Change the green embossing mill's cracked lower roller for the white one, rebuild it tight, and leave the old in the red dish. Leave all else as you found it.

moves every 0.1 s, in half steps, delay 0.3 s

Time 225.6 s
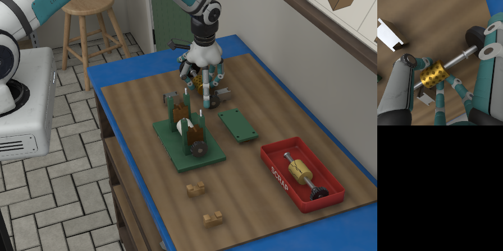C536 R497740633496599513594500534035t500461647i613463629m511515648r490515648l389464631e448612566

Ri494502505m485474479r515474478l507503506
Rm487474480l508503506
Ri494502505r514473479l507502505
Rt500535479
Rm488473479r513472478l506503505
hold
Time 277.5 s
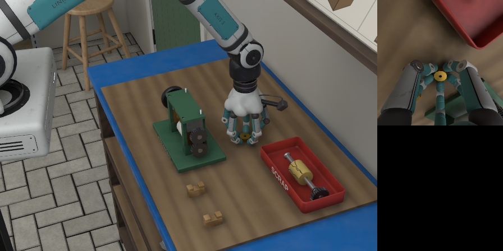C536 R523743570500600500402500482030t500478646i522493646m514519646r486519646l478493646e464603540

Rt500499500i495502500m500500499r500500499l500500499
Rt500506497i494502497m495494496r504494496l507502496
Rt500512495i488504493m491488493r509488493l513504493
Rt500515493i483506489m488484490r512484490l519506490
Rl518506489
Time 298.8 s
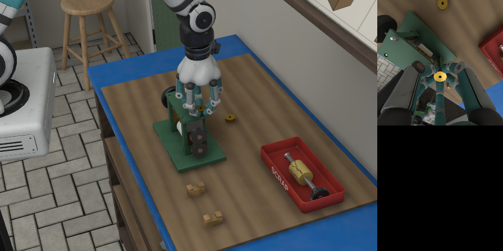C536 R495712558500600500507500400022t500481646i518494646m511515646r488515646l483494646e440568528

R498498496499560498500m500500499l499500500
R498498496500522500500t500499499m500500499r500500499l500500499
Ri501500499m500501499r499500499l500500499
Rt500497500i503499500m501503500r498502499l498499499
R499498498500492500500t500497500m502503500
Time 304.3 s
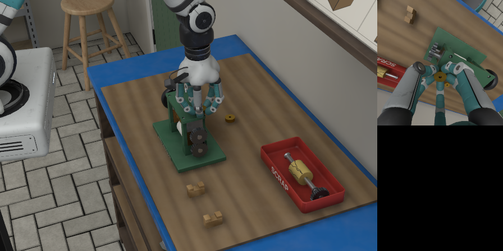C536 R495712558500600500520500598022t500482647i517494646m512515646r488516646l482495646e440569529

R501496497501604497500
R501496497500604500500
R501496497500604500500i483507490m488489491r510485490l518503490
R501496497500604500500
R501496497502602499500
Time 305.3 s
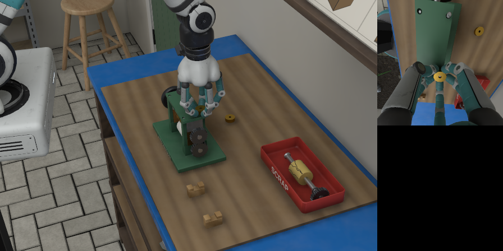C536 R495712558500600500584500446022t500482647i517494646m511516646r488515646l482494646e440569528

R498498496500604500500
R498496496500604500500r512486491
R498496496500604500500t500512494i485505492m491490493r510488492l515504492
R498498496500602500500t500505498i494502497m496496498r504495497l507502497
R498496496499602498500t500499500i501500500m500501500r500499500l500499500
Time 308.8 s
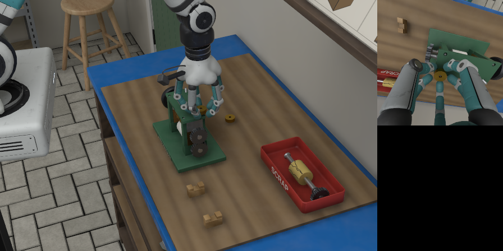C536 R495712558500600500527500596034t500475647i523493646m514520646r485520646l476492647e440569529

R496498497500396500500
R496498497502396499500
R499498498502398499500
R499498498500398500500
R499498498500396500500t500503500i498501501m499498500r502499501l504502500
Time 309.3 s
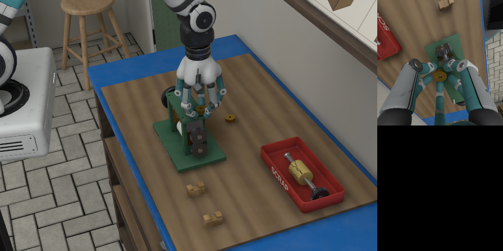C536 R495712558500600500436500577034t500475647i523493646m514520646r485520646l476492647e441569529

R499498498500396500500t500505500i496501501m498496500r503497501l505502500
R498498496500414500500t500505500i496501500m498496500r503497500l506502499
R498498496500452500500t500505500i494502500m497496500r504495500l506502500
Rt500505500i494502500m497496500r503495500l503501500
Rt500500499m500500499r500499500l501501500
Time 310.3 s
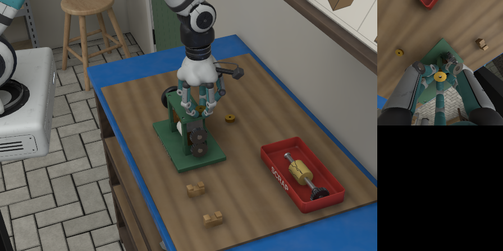C536 R495712558500600500402500481024t500482646i518494647m512517647r488516647l481493647e441569529

R497496499500606500500t500519488i474511481m483478482r515476482l527509481
R499496498500606500500t500520488i473512480m482477481r515475481l528510480
R499496498500606500500
R497496499500606500500
R497496499500606500500
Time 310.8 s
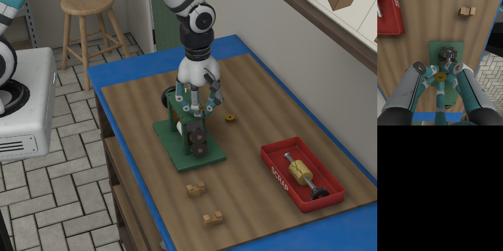C536 R495712558500600500421500562022t500483646i517493646m512516646r490516646l483494646e440569528

R500496500500606500500
R500496500500604500500
R500496500502604499500
R500496500502606499500
R500496500500606500500i474513480r515474481
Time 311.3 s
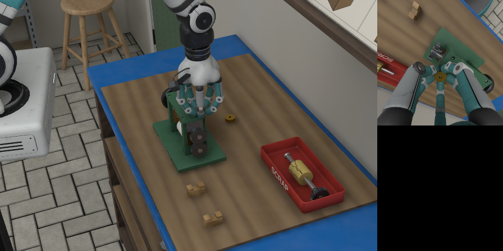C536 R495712558500600500508500600022t500483646i517493646m511516646r489516646l483494646e441569529

R500496500500606500500
R502496499500606500500
R502496499500606500500
R501496497501596497500
R501496497501580497500
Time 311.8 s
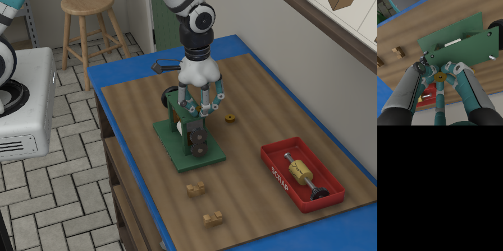C536 R495713558500600500588500548022t500483646i517494646m511516646r489516646l483493646e441569529

R502496499500568500500i474516480m480479481r512473481l528507481
R502496499500566500500i475517480r511472481l529504481
R502496499502564499500i476518480m478480481r510471481l529503481
R501496497502564499500
R501496497499556498500i476520480r509470481
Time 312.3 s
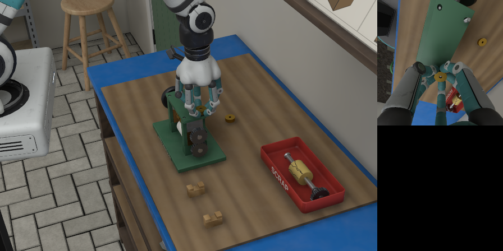C536 R495713558500600500596500473022t500483646i516491646m514514646r492518646l483496646e441569529

R501496497499540498500i476520479m477481481
R501496497500528500500
R503496496502522499500i476521479r508469480l529504481
R503496496502522499500
R501496497500524500500
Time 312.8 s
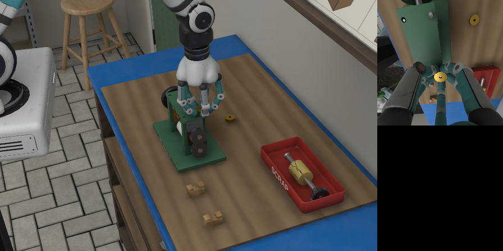C536 R495713558500600500573500432022t500483646i516492646m513514646r492518646l483494646e440569529

R498498496500494500500
Ri476520479r509470480l528507481
Rm481479482l527510481
Ri476517480m484478482r512472480l526513482
hold
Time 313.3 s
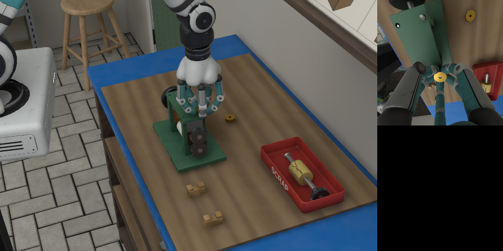C536 R495713558500600500569500427022t500483646i517495646m509517646r488516646l484490646e441569529

R498498496500500500500m485476482l525514482
hold
Ri476516480m486476482r514472479l525515481
hold
R498498496t500514492i481509487m490482488r511480487l519511488
Rt500504498i494504497m497495497r503494497l506503497
Rt500499500i501500500m500501500r499500500l500499500
hold
Rr499500500l499500500
Rt500500499i500501499m500500499
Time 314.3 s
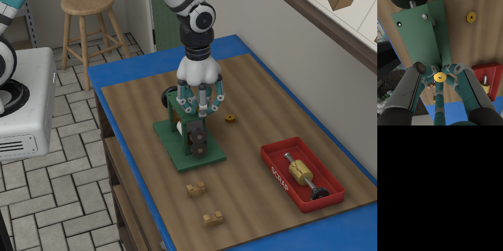C536 R495713559500600500569500428023t500483646i517495646m509518646r487516647l484490646e441569529

Rt500497499i503500499m502502499r498502499l497499499
Rt500492500i507498500m505505500r497506499l492500500
Rt500492500i508497500m506505500l490501500
Rt500495501i505498501m504502501r499503500l493502501
Rr501501500
Rt500501499i497500499m500498499r502498499l502502499
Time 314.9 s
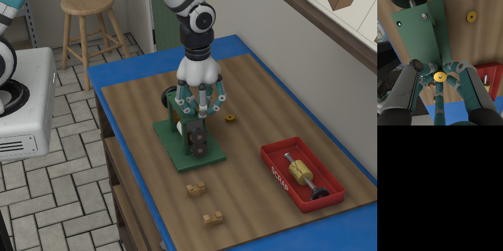C536 R495713558500600500569500428034t500476646i523494646m513522646r484520646l479489646e441569529

Rt500507497i489503495m495491496r507491496l511504496
Rt500512495i482505492m490486492r510486492l517506492
Rt500498501i503499501m502501501r499502501l497499501
R499494498t500493503i508497503m505506503r496506503l492498503
R497482499t500491504i510497504m506507504r495508504l491498504
R497470499500496500500t500497502i505499502m503504502r497504502l495499502
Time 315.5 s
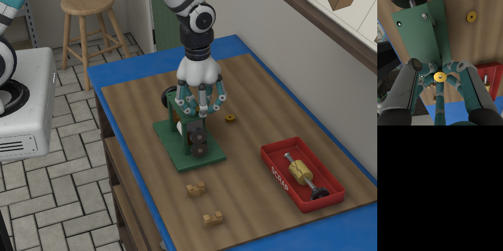C536 R495713558500600500569500428026t500479644i518494643m512517643r488517644l481493644e441569529

R502466504500476500500t500499500m500501500r499501500l499500500
R505470511502452499500t500501499i499500499
R509480518500428500500i499500500
R513492525500408500500
R515500526500400500500
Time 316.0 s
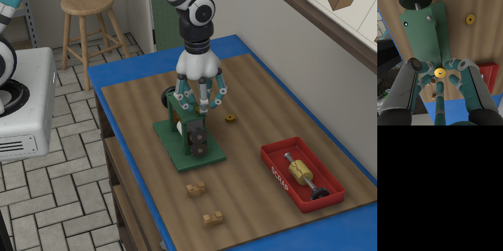C536 R495708559500600500574500433041t500472647i527491647m517523647r483523647l473491647e438567528

R515504526500398500500
R514504527500398500500
R513508525500400500500
R513510525502400499500
R515512526502398499500
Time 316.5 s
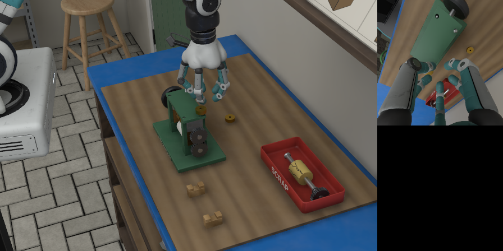C536 R499706566500600500600500510039t500473646i526491647m516522646r483523647l474492647e439568530

R515512526502398499500
R513514525500398500500
R514514527500398500500
R514516527500400500500
R513518525502400499500
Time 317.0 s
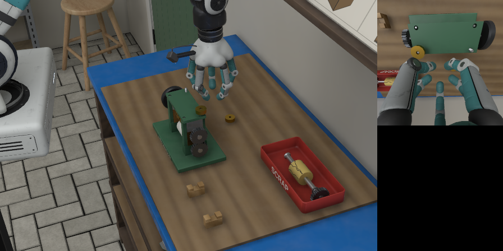C536 R503709573500600500550500587039t500473646i526491647m516522646r483523647l474492647e443573535

R514518524502398499500
R515520526501398497500
R514524527499398498500
R514526527500398500500
R514528527500400500500
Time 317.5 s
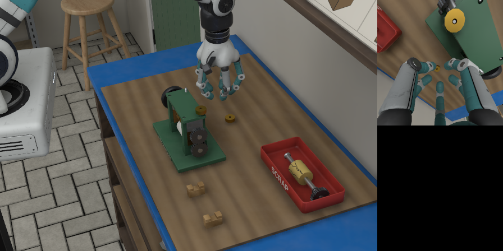C536 R508714581500600500459500591039t500473646i526491647m516522646r483523647l474492647e447580540

R514532524502400499500
R513536525502402499500
R511542521502414499500
R508542516500432500500
R505534509500458500500
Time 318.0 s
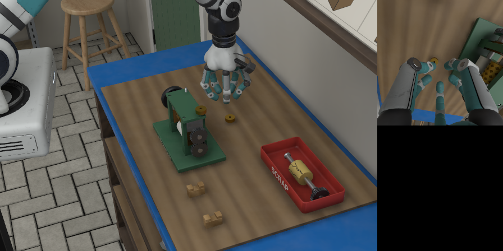C536 R512722589500600500402500519039t500473646i526491647m516522646r483523647l474492647e452589546

R502522504502480499500
R500510500
hold
hold
hold
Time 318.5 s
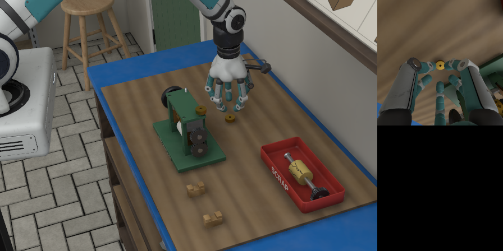C536 R514732593500600500406500467039t500473646i526491647m516522646r483523647l474492647e456598549

hold
R498512496t500501500i499500499m500499500r501499500l501500500
R497526495t500503499i494502498m498496499r503496498l505502498
R500536496t500501500i499500500m500499500r501499500l501500500
R501536497
R498530496t500499501
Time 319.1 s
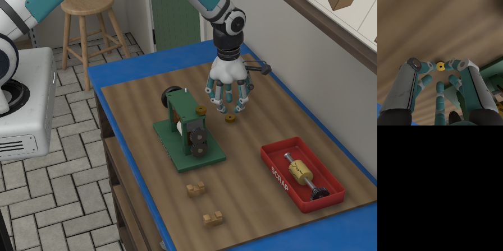C536 R514734593500600500406500466039t500473646i526491647m516522646r484522647l474492647e456599550

R496520497
R497510499i501500500
hold
hold
Rt500502500i498501500m499500501r501499500l501501500
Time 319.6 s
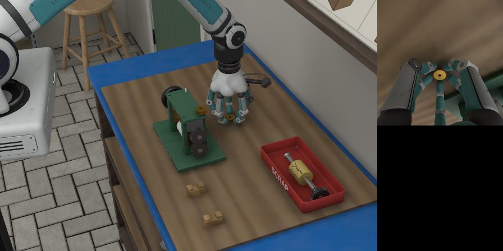C536 R514743592500600500406500466037t500474647i525492647m516521646r485521646l475492646e458605551

Rt500505500i495502500m497497501r503496500l504502500
Rt500505500
Rt500505500i495502500m497495500r503496500l505501500
Rt500505500i495502500m496495499r503496500l505501500
Rt500505500i495502500m496495499r503496500l505501500
Rt500501499i498500499m499498499r501499499l501500499
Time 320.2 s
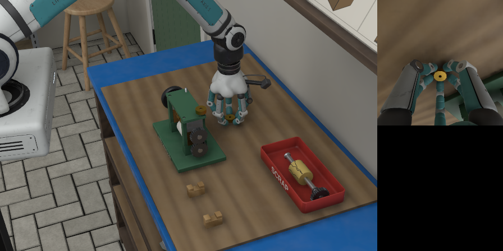C536 R514743593500600500406500466030t500478647i522493647m514520647r487519647l478493647e458605551

Rt500506496i492502495m495492495r505493495l508502495
Rt500510493i485504491m491487491r509487491l514505491
Rt500514492i482506489m489484489r511485489l518506489
Rt500513494l517506491
Rt500512494r510485490
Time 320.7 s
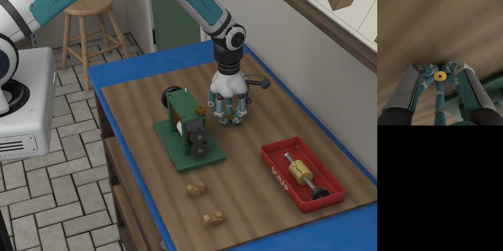C536 R514744593500600500406500466023t500481646i518494646m512516647r488516646l481494646e458605551

hold
Ri483507490
hold
R498494496
R498482496
R496468497
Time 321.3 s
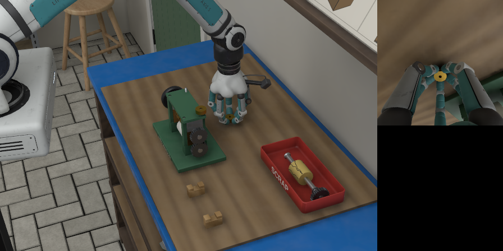C536 R514744593500600500406500466022t500482646i518494646m511516646r489516646l482494646e458605551

R491448496
R481434494
R468420489
R454412485
R444410481
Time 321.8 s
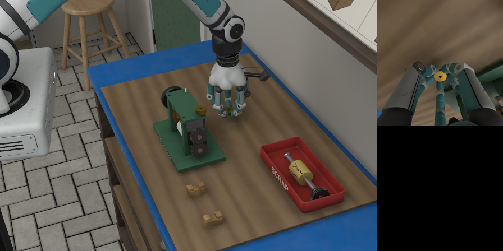C536 R513735592500600501406500466022t500482646i518494646m511516646r489516646l482494646e457600550

R437416478498500501500
R437426478
R441438481
R446454482i484508490r509485491
R453468483
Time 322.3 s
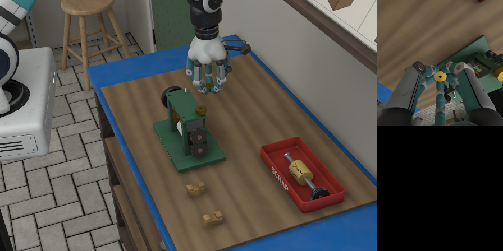C536 R499713588501600500406501466022t500482646i518494646m511516646r489516646l482494646e444580544

R462486488
R472500489
R483512493
R491518496
R496512497
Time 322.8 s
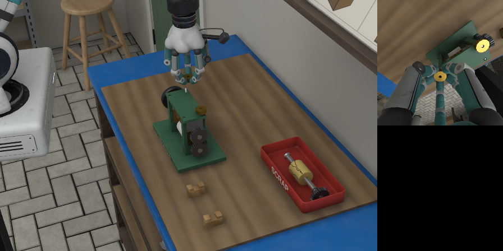C536 R487705584500600500406500466022t500482646i518495646m511516646r488516646l482494646e434568538

R499502498
R499498498
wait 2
R499502498
R500508500
R500510500
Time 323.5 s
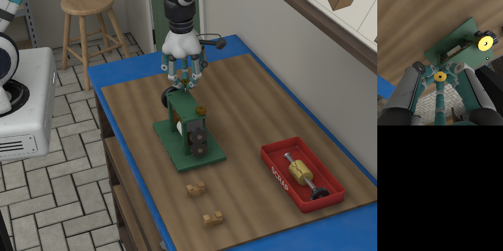C536 R486708584500600500406500466022t500482646i518495646m511516646r488516646l482494646e434569539

R499508498
Rm491484490l516507490
hold
hold
R498500496
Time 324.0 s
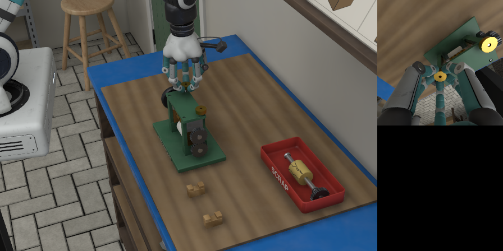C536 R486710584500600500406500466022t500482646i518495646m511516646r488516646l482494646e435570540

R498502496
R499504498
R499504498502508499500
R499500498502544499500
R499500498500584500500
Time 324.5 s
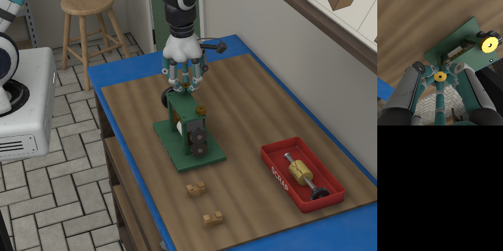C536 R486711584500600500406500466022t500482646i518495646m511516646r489516646l482495646e436571540

R499500498500604500500
R499500498500606500500
R499500498500608500500
R499500498500608500500
R499500498500608500500r509484490l516505491
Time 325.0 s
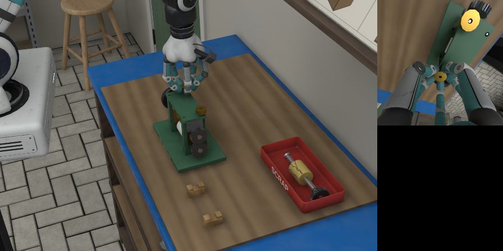C536 R486711584500600500404500528022t500482646i518494646m512516646r489516646l482495646e436571540

R499500498500606500500
R499500498499606498500
R500500500499608498500
R500500500502608499500
R502500499502608499500
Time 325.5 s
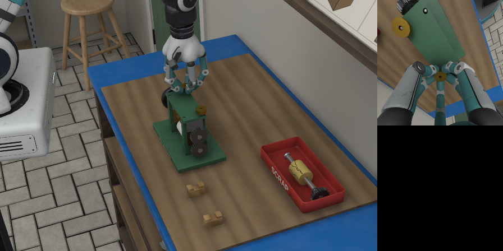C536 R486711584500600500471500596022t500482646i518494646m512516646r489516646l482495646e436571540

R502498499500606500500
R502498499500606500500
R502500499502608499500
R501500497502608499500i484509490m489485490r508485491
R502500499500608500500
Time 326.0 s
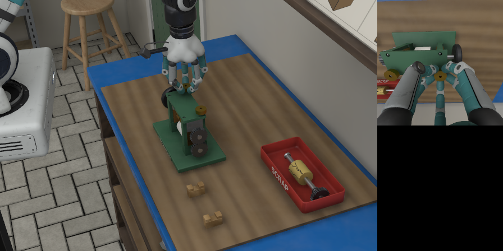C536 R486711584500600500565500576022t500482646i518494646m512515646r489516646l482494646e436571541

R502500499500608500500
R501500497499606498500
R501500497501606497500
R501500497502608499500
R501500497500608500500
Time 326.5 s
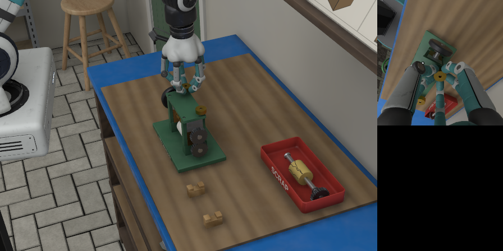C536 R486711584500600500599500485022t500481646i518494646m511515646r489515646l482494646e436571541

R501500497500606500500
R501500497500606500500
R501500497502608499500
R501500497500608500500t500509495i488507493m492489493r506488493l513504493
R501500497500608500500t500503499i496502498m497496498r502496498l504502498
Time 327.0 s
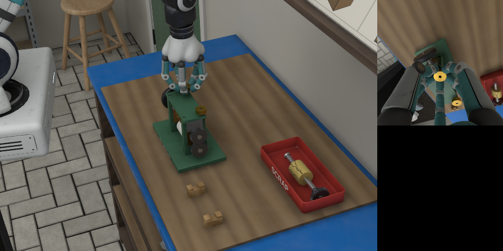C536 R486712584500600500541500409022t500482646i518494646m511515646r489515646l482494646e436571541

R501500497500600500500t500499500i501500500m501500500r501500500l500501500
R499500498499562498500m501500500r501500500l499500500
R499500498499522498500t500499500i501500500m501500500r500500499
Rt500499500i501500500m500501500
Rt500497499i503499499m502502499r498501499l498499499
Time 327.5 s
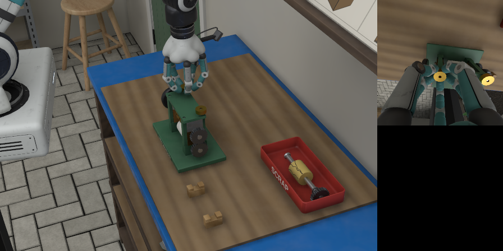C536 R486711584500600500450500413025t500480647i519494646m512517647r488517647l480494646e436571540

Rt500497499i503499499m502503499r498502499l497498499
Rt500497500i503499500r498502500
R498498496500494500500m501501500r499501500l499499500
R496496497500458500500m501501501l500500501
R497494499500418500500t500499501i501500501r500500501l500500501
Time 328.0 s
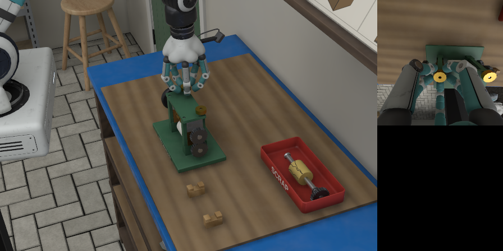C536 R486712584500600500447500415031t500477646i521493645m514519646r486519646l478493645e436571541

R497496499500400500500l499500501
R499496498500396500500t500499500
R498498496500396500500i501500500
R499498498500398500500
R499498498500398500500
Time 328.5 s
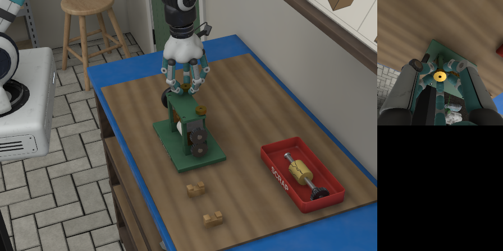C536 R486711584500600500504500400034t500475647i523493646m515520647r486520647l477492646e436571541

R499498498501396502500
R498498496501396502500
R498498496500396500500r500501500
R497498499500396500500
R497498499500396500500
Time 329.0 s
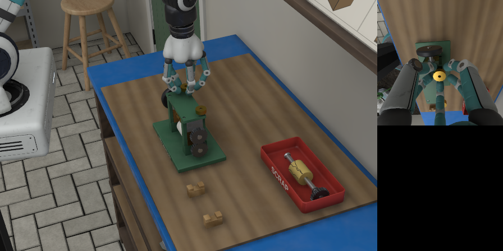C536 R486711584500600500585500447034t500475646i524493646m515520647r486520647l476492647e436571541

R499498498500398500500
R498498496500398500500
R498498496500396500500
R499498498500396500500
R499498498500398500500
